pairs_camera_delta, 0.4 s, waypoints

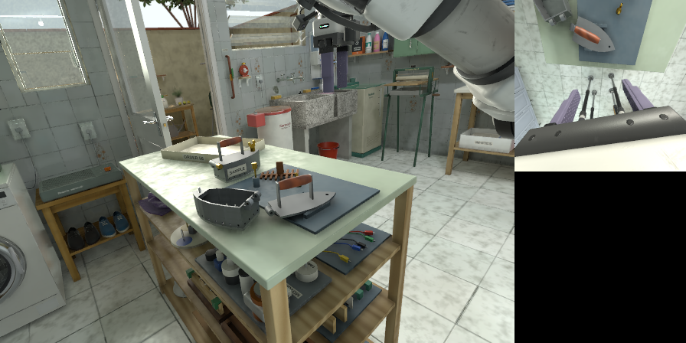R 166 -185 568, 12 93 34, 55 -35 76, 77. Base. Camera 365, -11 -93 -35

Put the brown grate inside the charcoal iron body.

position x=-37 y=+46 z=+136 rotation rx=-0.6 ry=-8.9 rz=-3.1 grip=-37
